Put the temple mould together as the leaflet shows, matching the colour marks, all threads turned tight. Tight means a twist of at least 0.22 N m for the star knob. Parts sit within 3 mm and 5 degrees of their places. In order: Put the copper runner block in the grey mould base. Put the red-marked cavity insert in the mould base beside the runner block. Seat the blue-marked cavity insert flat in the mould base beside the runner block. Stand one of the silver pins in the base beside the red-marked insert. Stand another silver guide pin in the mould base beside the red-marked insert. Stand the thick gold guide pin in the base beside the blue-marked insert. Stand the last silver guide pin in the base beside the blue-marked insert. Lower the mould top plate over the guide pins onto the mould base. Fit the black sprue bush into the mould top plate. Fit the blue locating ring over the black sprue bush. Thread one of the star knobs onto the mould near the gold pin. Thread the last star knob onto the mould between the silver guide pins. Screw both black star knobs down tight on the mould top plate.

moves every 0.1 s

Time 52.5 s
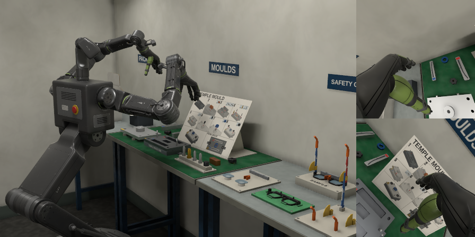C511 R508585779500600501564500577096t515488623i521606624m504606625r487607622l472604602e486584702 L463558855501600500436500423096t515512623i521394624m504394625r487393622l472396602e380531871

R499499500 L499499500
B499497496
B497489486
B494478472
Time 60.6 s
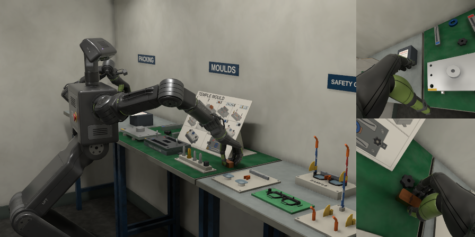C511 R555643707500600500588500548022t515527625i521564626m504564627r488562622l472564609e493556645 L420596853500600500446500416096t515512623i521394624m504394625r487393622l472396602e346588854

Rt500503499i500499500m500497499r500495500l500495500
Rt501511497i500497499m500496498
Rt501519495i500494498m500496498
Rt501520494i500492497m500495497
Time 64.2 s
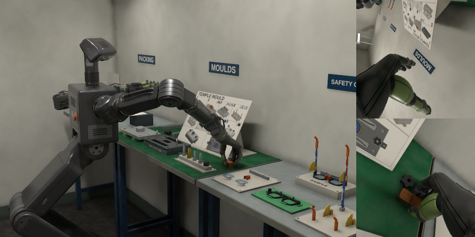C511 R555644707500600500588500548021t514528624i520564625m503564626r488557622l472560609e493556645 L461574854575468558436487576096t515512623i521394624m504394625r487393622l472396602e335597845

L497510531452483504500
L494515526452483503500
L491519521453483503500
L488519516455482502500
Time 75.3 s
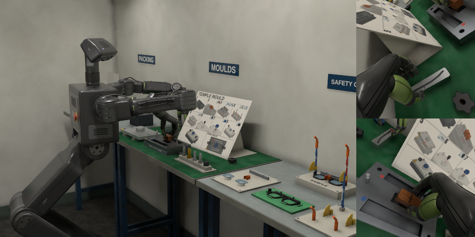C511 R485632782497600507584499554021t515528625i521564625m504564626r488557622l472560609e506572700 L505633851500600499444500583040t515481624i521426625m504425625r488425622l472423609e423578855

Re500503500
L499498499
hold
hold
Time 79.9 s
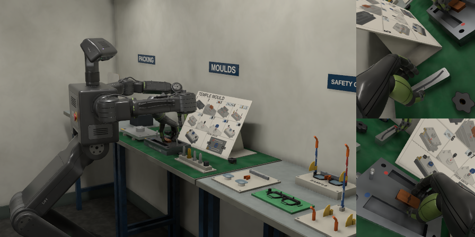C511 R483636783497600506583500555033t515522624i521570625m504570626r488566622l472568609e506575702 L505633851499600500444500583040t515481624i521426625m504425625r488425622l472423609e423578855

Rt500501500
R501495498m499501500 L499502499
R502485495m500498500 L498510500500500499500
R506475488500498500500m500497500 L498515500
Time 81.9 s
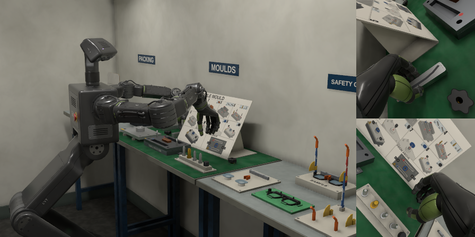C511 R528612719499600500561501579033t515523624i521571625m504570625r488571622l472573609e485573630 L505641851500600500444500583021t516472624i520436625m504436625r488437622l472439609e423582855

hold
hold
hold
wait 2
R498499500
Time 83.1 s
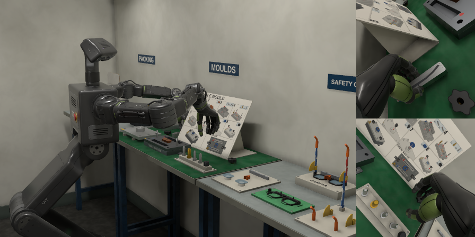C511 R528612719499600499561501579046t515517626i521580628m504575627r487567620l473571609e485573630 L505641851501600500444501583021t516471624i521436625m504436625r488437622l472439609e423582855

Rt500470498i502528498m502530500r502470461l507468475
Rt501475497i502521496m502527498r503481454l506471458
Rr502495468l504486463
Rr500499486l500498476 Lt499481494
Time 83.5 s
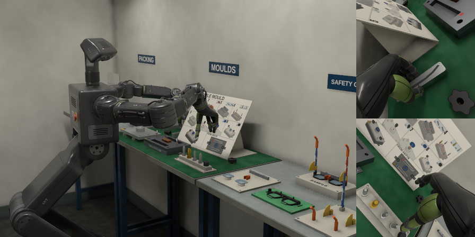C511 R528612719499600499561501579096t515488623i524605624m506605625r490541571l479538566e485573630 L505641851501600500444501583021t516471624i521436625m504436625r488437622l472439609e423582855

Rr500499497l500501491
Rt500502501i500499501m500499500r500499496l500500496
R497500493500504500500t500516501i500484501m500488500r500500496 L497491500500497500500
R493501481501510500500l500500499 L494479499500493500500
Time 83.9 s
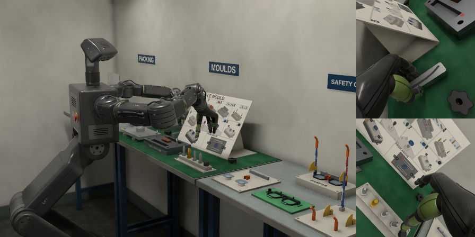C511 R528612717499600500565501576088t515494624i523596626m506600625r490540567l479539560e484574629 L504639851500600500442500581021t515472624i521436625m504436625r488436622l472439609e422582855

R489507474501514499500m500488500 L488470494500486500500e474480513
R489515473500516499500t500505500i500490500m500488500 L480467486501479500500e460476516
R490521476500516500500t500506499i500488500m500488500 L474472480501475500500e456476514
R493521484500513500500t500501498i500488500m500488500 L473484473500474500500e458480510
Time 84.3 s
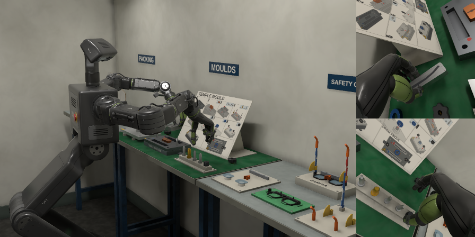C511 R523620706499600501581500559061t515506625i523581625m506585625r490540566l478539560e475577621 L496628845500600501419500558021t515472624i521436625m504436625r488436622l472439609e406573861

R497518492500509499500t500508499i500488500m500488500 L474491467499474500500e467479505
R499514496500506500500t500510500i500489500m500488500 L477495464499475501500
R499509497t500511500i500495500m500489500 L483498464499476501500
Rt500511500i500496500m500495500 L490496464499477500500
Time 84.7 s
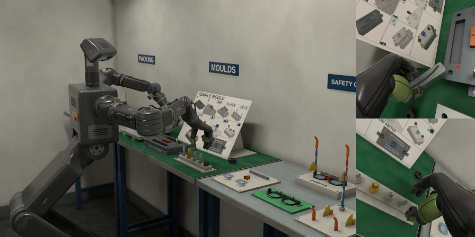C511 R523625705499600501585500553039t515517625i523570625m506571625r490540566l478539560e473578620 L487628829500600500403500525021t515471624i521436625m504436625r488436622l472439609e395565863

Rt500510500m500496500 L493497464500477501500e510496498
Rt500503499i500496499m500497499r500500499l500500499 L500497461500475501500e526506496
Rt500503500i500499500m500499500 L507497458500473500500e541510492
Rt500505499i500497499m500497499 L512496454501471499500e556508484
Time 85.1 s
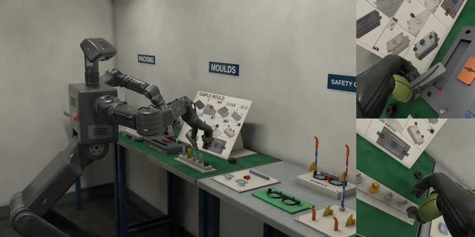C511 R523625705499600500585500553029t515523624i524567625m506568625r490540566l478539559e474578620 L488628812499600500401499487021t515471624i521436625m504436625r488436622l472439609e405566861

Rt500502500i500501500m500501500l501500500 L514496449501468499500e570500470
Rt500505499i500498500m500498500 L512498450500469500500e570494460
Rt500499501i500502501m500501501r500500501 L505501461500476500500e552495464
L498503477500485499500e530499476
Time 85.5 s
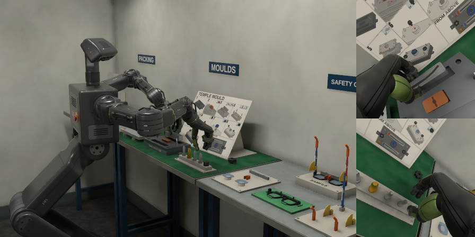C511 R523625704499600501585500553026t515526624i524567625m506567625r490540566l479539559e474578620 L493629792500600500414500450021t515471624i521436625m504435625r488437622l472439609e432565847

R498498501500500499500 L496501492500493499500
Rm500501500
hold
hold
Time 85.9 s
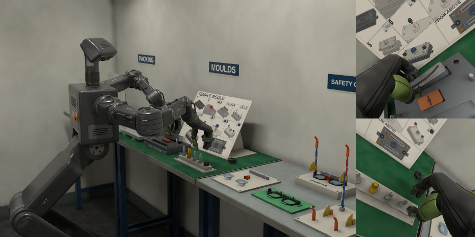C511 R523625705500600501585500553028t515525625i524568626m506568625r490540566l479539559e473578620 L492630791500600500415500447021t515471624i521436625m504435625r488437621l472439609e435565845

hold
hold
hold
R498498501
hold
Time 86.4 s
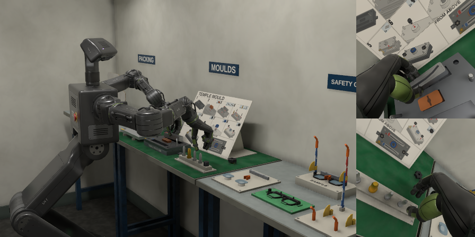C511 R523625705500600501585500553028t515525625i524568626m506568625r490540566l479539559e473578619 L492630791500600500415500447021t515471624i521436625m504435625r488437621l472439609e435565844

hold
Lt501480494i500511497
hold
L499497499503501498500
L499498498506501494500
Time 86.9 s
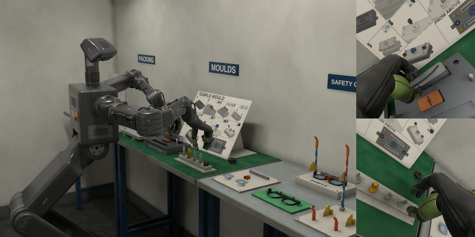C511 R523625705500600501585500553028t515525625i524568626m506568625r490540566l479539559e473578619 L492630791501600502415502447021t515471624i521435625m504435625r488437621l472439609e436565844

L499499498506502493500
L499499498506502493500
L499500499504501495500
L498501500
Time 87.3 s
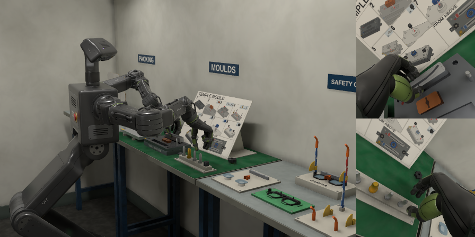C511 R523625705500600501585500553028t515525625i524568626m506568625r490540566l479539559e473578619 L493631790511599510415514450021t515471624i521435625m504435625r488438621l472439609e438566842

L498500500
L497499500
L497499499499500502500
L498499500498500504500
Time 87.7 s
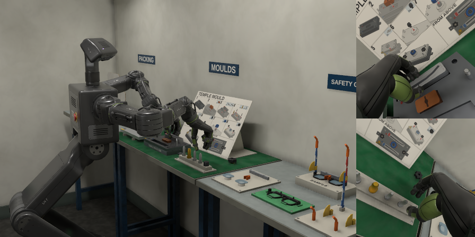C511 R523625705500600501585500553028t515525625i524568626m506568625r490540566l479539559e473578620 L493632790510599510415513450021t515471624i521435626m504435625r488438621l472439609e439566842

L500500501497500505500r500500501
L501499502496500505500
L501500501497500505500t502481494r500502500
L500501501498500504500
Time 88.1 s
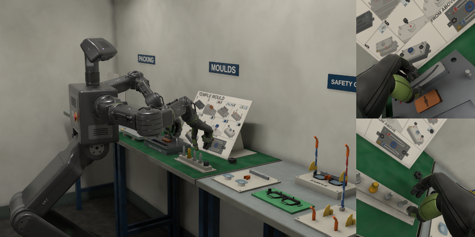C511 R523625705500600501585500553028t515525625i524568626m506568625r490540566l479539559e473578620 L493633791502600505414504449021t515471624i521435626m504435625r488438622l472439609e438567843

L500502500e501500499
L499502500e501500499
Le501499498
hold
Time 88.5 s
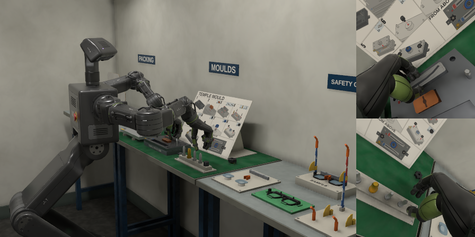C511 R523625705500600501585500553028t515525625i524568626m506568625r490540566l479539559e473578619 L493634791500600505414503449021t515471624i521435626m504435625r488439621l472439609e438567843

hold
hold
L499497500500500500500
hold
hold
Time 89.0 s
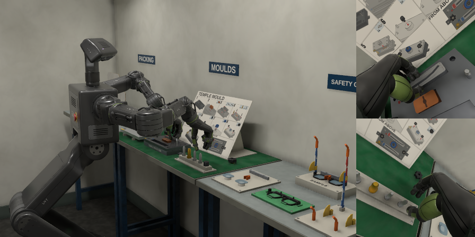C511 R523625705500600501585500553028t515525625i524568626m506568625r490540566l479539559e473578620 L493634790500600505414503450021t515471624i521435626m504435625r487439622l472439609e438567842

Lr500503499
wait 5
L499499500t501490497i500506498m500503499r500501499
Lt500499500i500501500m500501500r501500500
Lt500502500i500498500m500498500r500498500l500498500
Lt500504500i500495500m500495500r500495500l500495500
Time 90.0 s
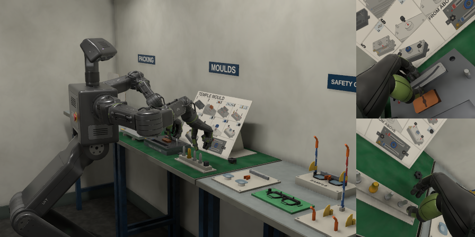C511 R523625705500600501585500553028t515525625i524568626m506568625r490540566l479539559e473578619 L493634790500600505414503450023t515473624i521435626m504435625r488439621l472439609e438567842

L499499501
Lm500497500r500497500
Lr500495500l500493500
hold
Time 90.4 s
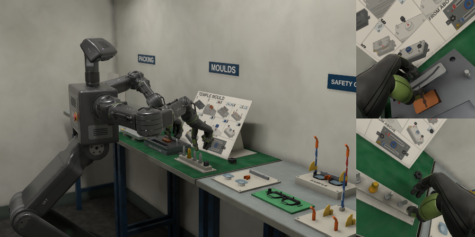C511 R523625705500600501585500553028t515525625i524568626m506568625r490540566l479539559e473578620 L493634790500600505414503449030t515476624i521430626m504431625r488434621l472433609e438567842

L498495503500499500500i500501500
L498487509499496500500
L498484523499490499500i499500500m500499500r500499500
L497489542500481499500i500499500
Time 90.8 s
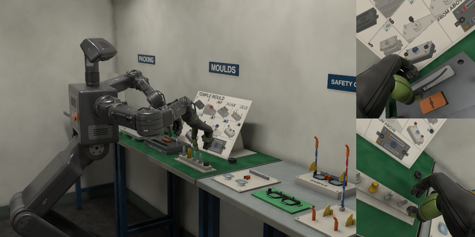C511 R523625705500600501585500553028t515525625i524568626m506568625r490540566l479539559e473578620 L493630795500600504418503443030t515476624i521431626m504430625r488430621l472428609e435566845

L496494556499475499500t500501500r500498500l501499500e478497516
L497498562499473499500i500499500
L497499563500472499500t500502500i500499500m500499500l500498500
L496499563500472500500i500499500
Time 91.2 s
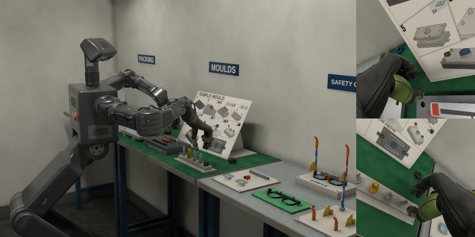C511 R523625705500600501585500553028t515525625i524568626m506568625r490540566l479539559e473578620 L492629821500600503447502415032t515477624i521429626m504429625r488429621l473427609e425566852

L496499563499472499500i500498500m500498500r500499500l500498500e483503510
L496500563500473499500i500499500e486502508
L497499563500473499500t500501500i500499500r500498500e490505506
L496499563500472500500i500499500l500499500e495504503
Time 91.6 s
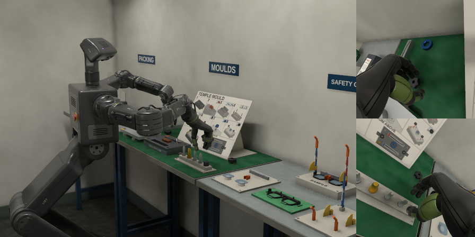C511 R523625705500600501585500553028t515525625i524568626m506568625r490540566l479539559e473578620 L490629849500600501487501401035t515478624i521428626m504428625r488427621l473425609e418568856

L496500562500472500500t500502500m500499500l500499500e499505501
L497499562500473499500i500499500e504505499
L497500561500473500500t500502500i500499500m500499500r500499500l500498500e509507496
L497501560500473500500m500499500l500499500e518509492
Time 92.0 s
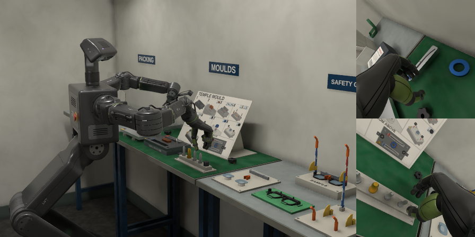C511 R523625705500600501585500553028t515525625i524568626m506568625r490540566l479539559e473578619 L489629874500600500524500403038t515480624i521427626m504427625r488426621l473425609e420570856

L498506550500477500500i500499500l500499500e520510489
L499511534501484500500e520512489
L499510519501491500500e515510492
L499505507e506503496
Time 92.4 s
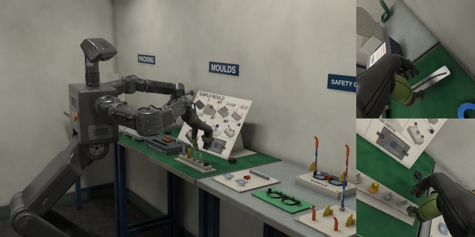C511 R523625705500600501585500553028t515525625i524568626m506568625r490540566l479539559e473578619 L488633893499600499553499415039t515480624i521426626m504426625r488426621l472424609e428575852

Le501499499
L500498499501500499500
hold
hold
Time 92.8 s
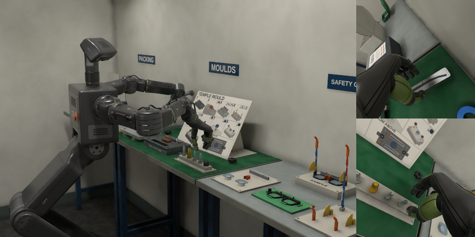C511 R523625705500600501585500553028t515525625i524568626m506568625r490540566l479539559e473578619 L488634894500600500554500416039t515480624i521426626m504426625r487426621l472423609e428575852

L501507498
L502514496
L501516497
L500513499
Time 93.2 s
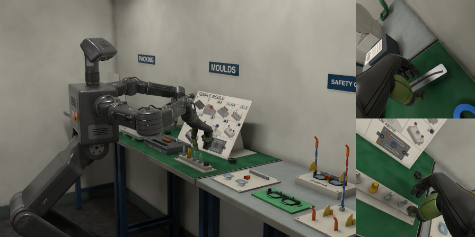C511 R523625705500600501585500553028t515525625i524568626m506568625r490540566l479539559e473578619 L489639893500600500553500415039t515480624i521426626m504426625r488426621l472423609e429577851

L499507499
L499501499
hold
Lt500494500i500507500m500506500r500505500l500506500
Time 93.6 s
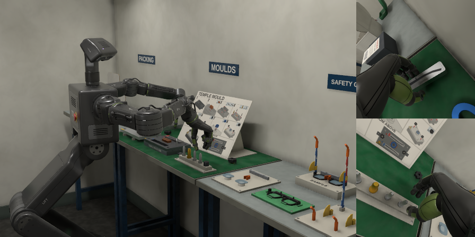C511 R523625705500600501585500553028t515525625i524568626m506568625r490540566l479539559e473578619 L489641893500600500553500415039t515480624i521426626m504426625r487426621l472424609e429578851

Lt500488500i500513500m500512500r500511500l500512500
Li500513500m500512500r500511500l500512500
Lt500495500i500502499m500501499l500506500
Lt501498499i499502499m500499499r500501500
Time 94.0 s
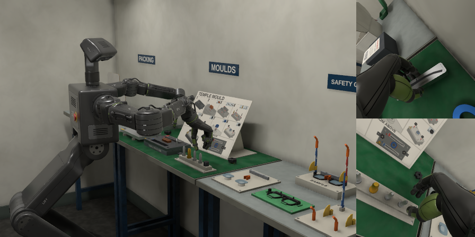C511 R523625705500600501585500553028t515525625i524568626m506568625r490540566l479539559e473578620 L488641893500600500554500416024t515473625i521434626m504434626r487435622l472435609e429578851

Lt501489496i499505497m500500498r500501500
Lt502482494i499511497m500504498r500503499
Lt501484495
Lt501483495i500513497m500506499l500503500
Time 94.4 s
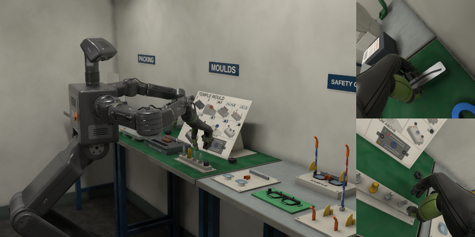C511 R523625705500600501585500553028t515525625i524568626m506568625r490540566l479539559e473578619 L489641893500600500553500415021t515470623i520434625m504434624r487435622l472435609e429578851

hold
Lt501482495
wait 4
L498499501
hold
L498499501
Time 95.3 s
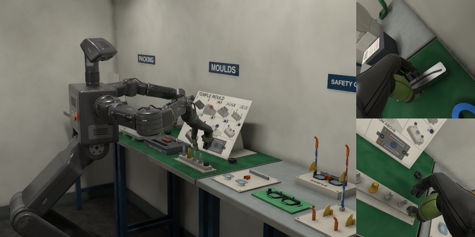C511 R523625705500600501585500553028t515525625i524568626m506568625r490540566l479539559e473578619 L489641893500600500553500415021t515471624i521436626m504435625r487435621l472438609e429578851

hold
hold
L498488498500502500500
L498476493500505500500
L498462483500511499500
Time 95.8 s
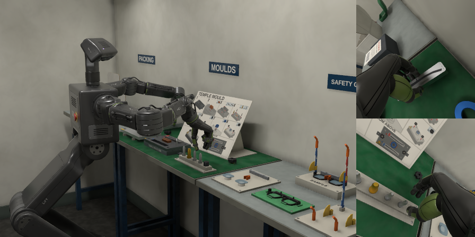C511 R523625705500600501585500553028t515525625i524568626m506568625r490540566l479539559e473578619 L488637892500600500550500414021t515471624i521435626m504435625r487436621l472438609e427576852

L495453471500517500500
L493458458500522500500e473476511
L493470448500523500500t500481494m500505498e477482508
L492484443500523500500e482490506
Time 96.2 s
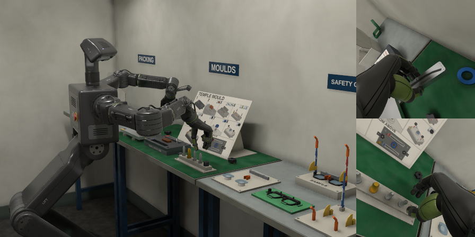C511 R523625705500600501585500553028t515525625i524568626m506568625r490540566l479539559e473578619 L486621875500600500522500402021t515471624i521435626m504435625r487436621l472438609e415567857

L492492441499522500500e489492503
L491496440499522500500e495495501
L491497439499521500500e500496499
L491497439499521500500e505496497
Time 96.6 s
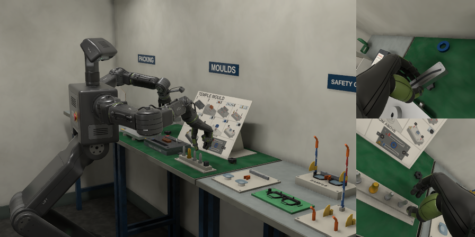C511 R523625705500600501585500553028t515525625i524568626m506568625r490540566l479539559e473578619 L483620852501600501493501400021t515471624i521435626m504435625r487436621l472438609e412564858

L492497439499522501500e510495495
L492497440499521501500e515494492
L492498440499521500500e518494490
L492497441500521500500e521495489
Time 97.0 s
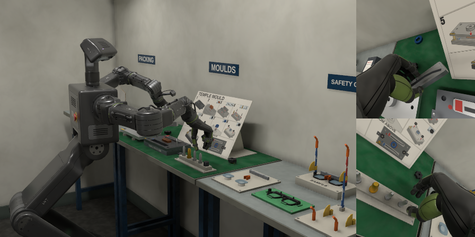C511 R523625705500600501585500553028t515525625i524568626m506568625r490540566l479539559e473578619 L480620825500600500462500408021t515471624i521435626m504435625r487436621l472438609e417562855

L492497441500521500500e525495486
L491499441499522500500e527493481
L491502442499522500500e529495478
L492508445499521500500e530500478
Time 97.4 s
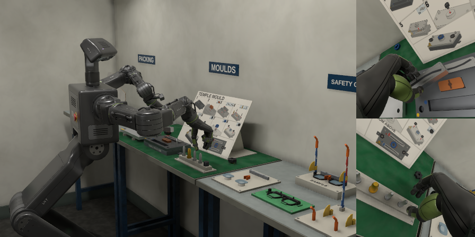C511 R523625705500600501585500553028t515525625i524568626m506568625r490540566l479539559e473578620 L476621796500600501430501428021t515471624i521435626m504435625r487436621l472438609e430560847

L493514452499519501500e529505477
L494516466499514501500e522509482
L495515479499510500500e514509487
L497509491
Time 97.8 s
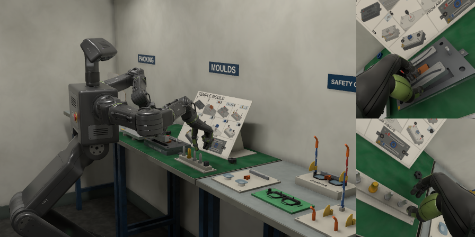C511 R523625704500600501585500553028t515525625i524568626m506568625r490540566l479539559e474578620 L474629779500600500416500446021t515471624i521435626m504434625r487436621l472438609e440563839

hold
hold
hold
Lt500482494m501506497
hold
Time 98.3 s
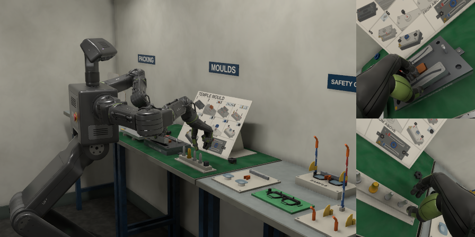C511 R523625705500600501585500553028t515525625i524568626m506568625r490540566l479539559e473578620 L474630779500600500415500447021t515471624i521435626m504434625r487436621l472438609e441564839

L499497500502501498500
L499498500505501495500
L498499500507501493500
L498499499508501492500e512494483
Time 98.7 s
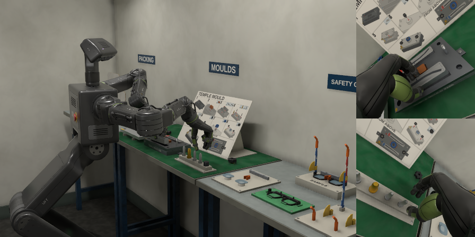C511 R523625705500600501585500553028t515525625i524568626m506568625r490540566l479539559e473578620 L475630779506600506415508448021t515471624i521435626m505435625r487436621l472438609e443564836

L499500500506501494500e509488483
L499501501e504489488
L498500501501500499500e502494494
L497499500e502498496
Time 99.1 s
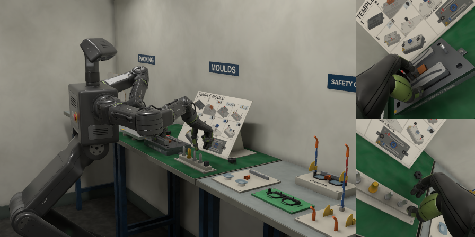C511 R523625704500600501585500553028t515525625i524568626m506568625r490540566l479539559e474578620 L475632779511599512415516449021t515471624i521435626m505435625r487436621l472438609e446560831

L497498500499500501500e499499499
L498499500498500503500e497500503
L499499501498500505500e496500505
L500500502497500506500
